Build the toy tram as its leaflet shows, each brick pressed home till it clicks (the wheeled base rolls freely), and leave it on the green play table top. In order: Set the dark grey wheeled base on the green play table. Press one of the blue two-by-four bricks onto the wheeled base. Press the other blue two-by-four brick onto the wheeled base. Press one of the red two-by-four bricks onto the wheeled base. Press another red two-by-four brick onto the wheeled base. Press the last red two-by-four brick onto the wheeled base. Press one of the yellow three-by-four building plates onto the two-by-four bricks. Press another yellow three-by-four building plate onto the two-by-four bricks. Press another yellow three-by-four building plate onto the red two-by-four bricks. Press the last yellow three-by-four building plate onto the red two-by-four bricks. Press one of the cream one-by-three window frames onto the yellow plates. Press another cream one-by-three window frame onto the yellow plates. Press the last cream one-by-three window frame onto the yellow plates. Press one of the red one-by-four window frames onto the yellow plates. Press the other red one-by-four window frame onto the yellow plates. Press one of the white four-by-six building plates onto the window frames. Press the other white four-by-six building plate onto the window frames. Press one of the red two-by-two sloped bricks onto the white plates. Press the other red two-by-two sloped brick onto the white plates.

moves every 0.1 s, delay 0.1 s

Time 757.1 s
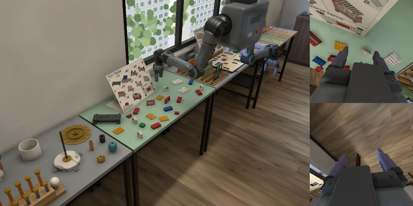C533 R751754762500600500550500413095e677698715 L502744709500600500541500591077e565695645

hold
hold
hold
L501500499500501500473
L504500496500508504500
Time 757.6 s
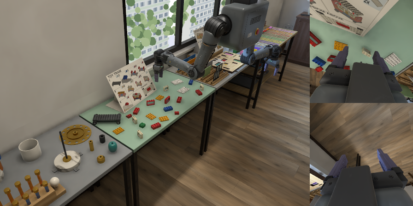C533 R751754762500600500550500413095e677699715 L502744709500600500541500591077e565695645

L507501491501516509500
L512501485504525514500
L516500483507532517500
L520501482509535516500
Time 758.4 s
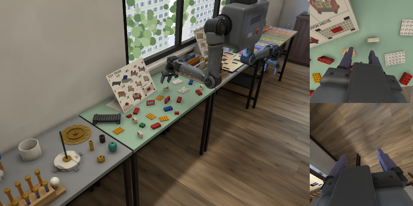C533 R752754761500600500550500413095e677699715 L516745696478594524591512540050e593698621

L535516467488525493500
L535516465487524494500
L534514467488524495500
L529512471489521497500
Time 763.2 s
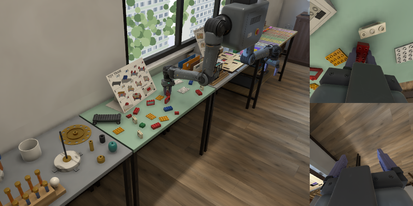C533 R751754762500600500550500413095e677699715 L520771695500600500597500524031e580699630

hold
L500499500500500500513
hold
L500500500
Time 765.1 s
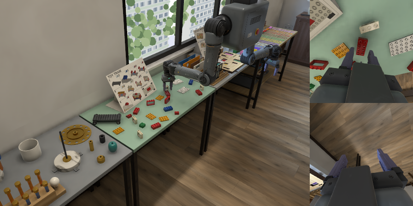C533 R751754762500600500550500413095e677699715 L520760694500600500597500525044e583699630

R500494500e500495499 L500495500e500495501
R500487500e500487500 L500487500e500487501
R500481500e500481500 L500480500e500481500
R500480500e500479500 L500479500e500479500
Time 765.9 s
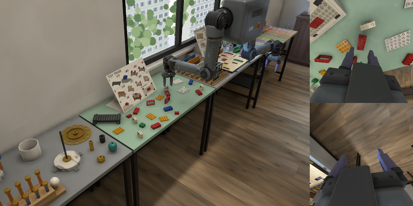C533 R751744762500600500550500413095e676689715 L520750694500600500597500525044e583689630

hold
hold
L497499490500498500540
L495498477500496500540
L492497461500493499540
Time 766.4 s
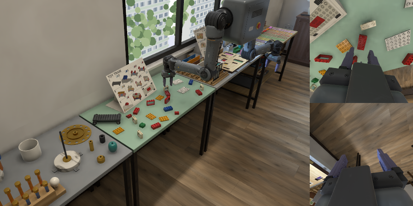C533 R751744762500600500550500413095e676689715 L519750693500600500597500526044e583689630

L490497450500490499540
L488497445500488500540
L487496443500486501533
L487496442500485500500
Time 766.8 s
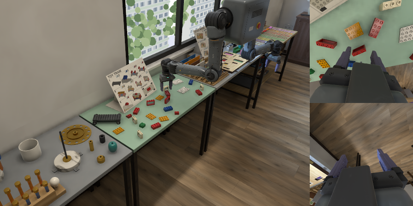C533 R751744762500600500550500413095e676689715 L515749672501600500592499539069e592689626

L488496442500484500500
L487496443499483500500
L487496443499483500500
L486495443499483500500
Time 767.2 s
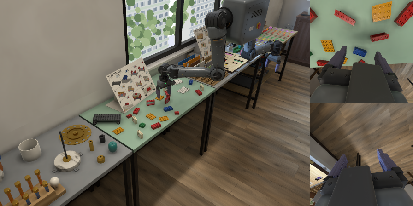C533 R751744762500600500550500413095e676689715 L510747646501600501580499561088e598688629

L487496442499482500500
L486496442500481501500
L486496442500481501500
L487496443499481500500
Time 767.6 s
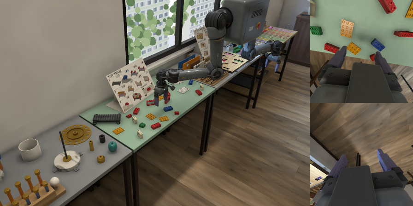C533 R751744762500600500550500413095e676689715 L505745620500600501560499580088e594688633

L486496443499481500500
L486495442499482500500
L486495442499482500500
L487496442500482500500
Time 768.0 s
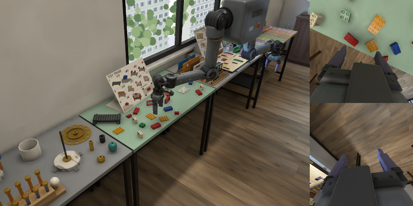C533 R751744762500600500550500413095e677689715 L499744595500600500535500594088e582689630

L487496442500482500500
L487496442499483500500
L487495442499484500500
L488495442499485500500
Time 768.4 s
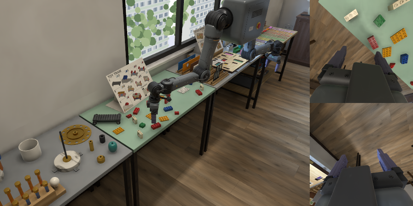C533 R751744762500600500550500413095e677689715 L494742569500600501508499600088e569687619

L487496443499486500500
L488496445500488500500
L489496449500490500500
L491497460499492500500
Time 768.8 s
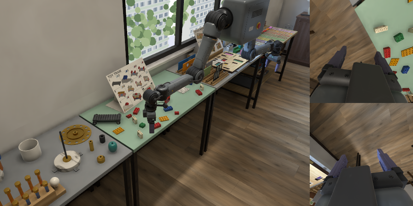C533 R751744762500600500550500413095e677689715 L489740543500600501487499599088e556680603

L494498474499495500500
L498499488
hold
hold
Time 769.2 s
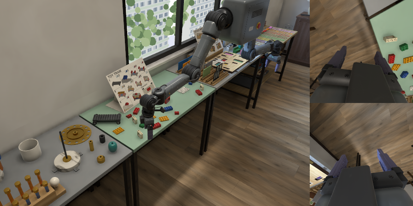C533 R751744762500600500550500413095e677689715 L486739531500600501478500598088e549674594

hold
hold
B506501498
B517503494
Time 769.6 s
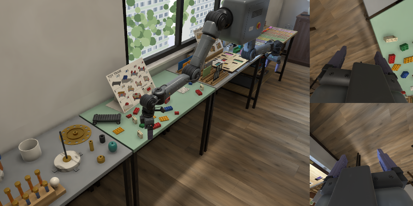C533 R751744762500600500550500413095e676689715 L486739531500600500479500598088e550674594

B530505489
B541506485
L498500502 B549506482
B556507479
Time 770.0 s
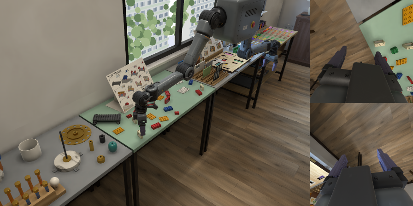C533 R745744765500600500547500412095e668689721 L472739542500600500482500598088e538674604

B561508477
B562509477
B561509478
B558509479
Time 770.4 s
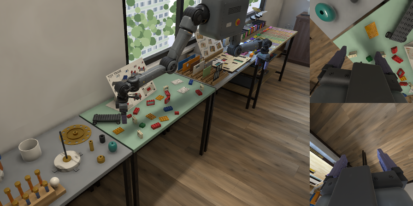C533 R730744774500600500541500409095e651689735 L443739571500600500488500599088e513674627

B553509480
B545507483
B536506486
B525504491
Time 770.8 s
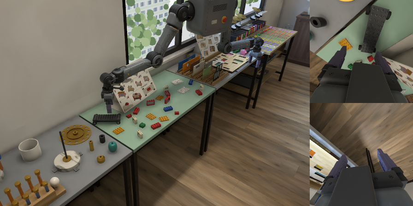C533 R717744783500600500535500406095e636689748 L418739597500600500494500600088e492674649

B513502495
hold
hold
hold
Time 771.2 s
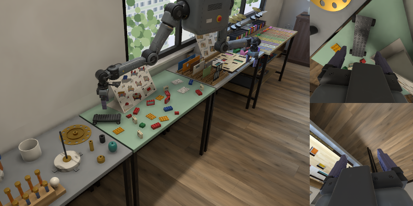C533 R714744785500600500533500406095e632689752 L411739605500600500496500600088e486674656

hold
hold
hold
hold
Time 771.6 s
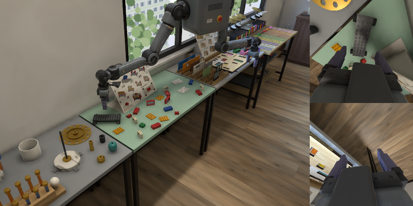C533 R714744785500600500534500406095e632689752 L412739605500600500496500600088e486674656

R500502500 L500502500
R500509500e500509500 L500509500e500509500
R500517500e500518500 L500517500e500518500
R500521500e500522500 L500521500e500522500
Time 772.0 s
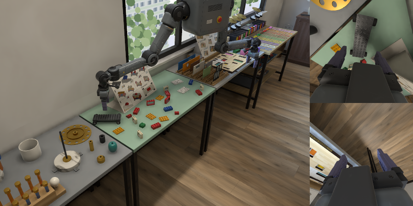C533 R714747785500600500534500406095e632690752 L412742605500600500496500600088e486675656

R500520500e500521500 L500520500e500521500
R500517500e501519499 L500516500e500519500
R500509500e501511499 L500509500e500511500
hold
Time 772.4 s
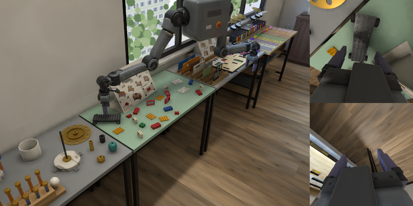C533 R714755785500600500533500406095e632699752 L412750605500600500496500600088e486684656

hold
hold
hold
L499512499
L498523498
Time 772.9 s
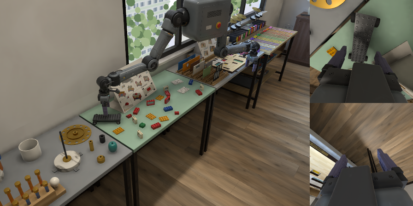C533 R714755785500600500534500406095e632700752 L412750605500600500496500600088e486685656

L499529498
L499531499500500501478
L499526500
L500517500
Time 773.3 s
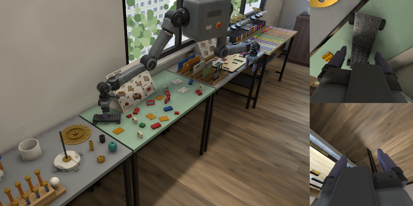C533 R714755785500600500534500406095e632700752 L411762604500600500496500600088e483682653

L500507500
L500502500
hold
L500500500500500500460
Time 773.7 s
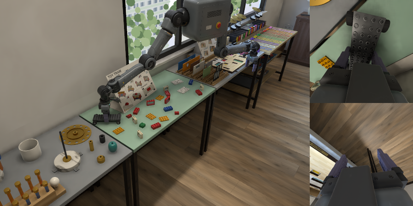C533 R714755785500600500534500406095e632700752 L411767604500600500496500600066e481681652

L500500500500500500460
L500500500500500500490
L500500500500500500490
L500500500500500500490
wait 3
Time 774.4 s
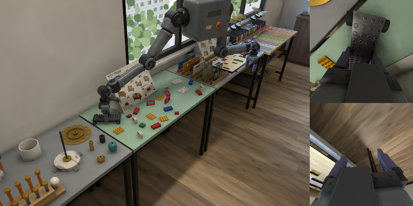C533 R714755785500600500534500406095e632700752 L411767604500600500496500600063e481681652

hold
L500486500
L500472500
L500469500
L500472500
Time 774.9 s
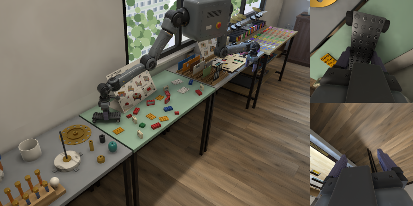C533 R714755785500600500534500406095e632700752 L411761604499600500496500600063e483683654

L500483500
L500495500
hold
hold
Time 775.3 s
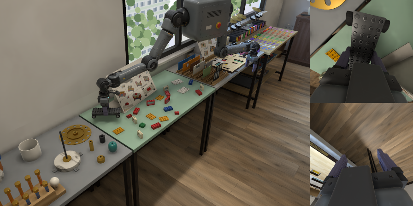C533 R714755785500600500534500406095e632700752 L411753604500600500496500600063e485684655

B499500500
B494499500
B486496500
B476494500
B466491500
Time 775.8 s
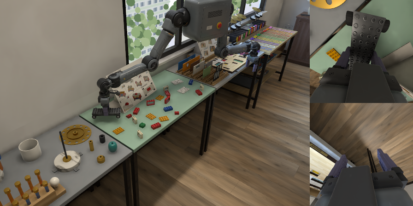C533 R716755783500600500534500406095e634700750 L413753603500600500496500600063e487684653

B458489500
B451488501
R501500499 B445486501
B441485500
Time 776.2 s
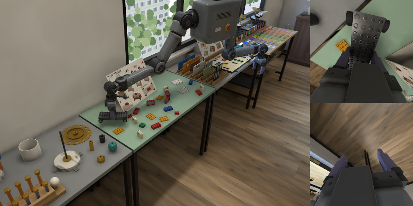C533 R730755771500600500534500406095e648700738 L427753590500600500496500600063e501684641

B437484500
B436484500
B436484501
B438484501
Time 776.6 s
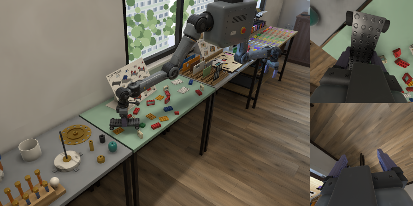C533 R751755752500600500534500406095e669700719 L449753571500600500496500600063e523684622

B441485500
B445486500
B452488500
B459490500
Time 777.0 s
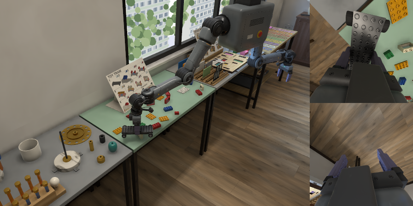C533 R772755734500600500534500406095e690700701 L470753553500600500496500600063e543684604

B468492500
B477494500
B486496500
hold
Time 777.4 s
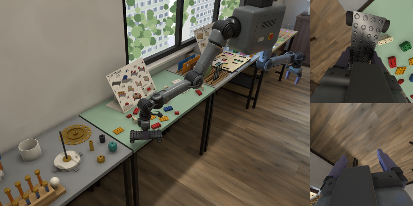C533 R784755724500600500534500406095e702700691 L482753542500600500496500600063e555684594

L498499501
hold
hold
hold
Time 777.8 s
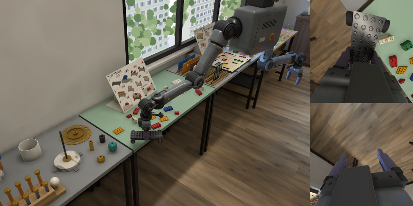C533 R784755724500600500534500406095e703700691 L482753542500600500496500600063e556684593

hold
hold
hold
hold
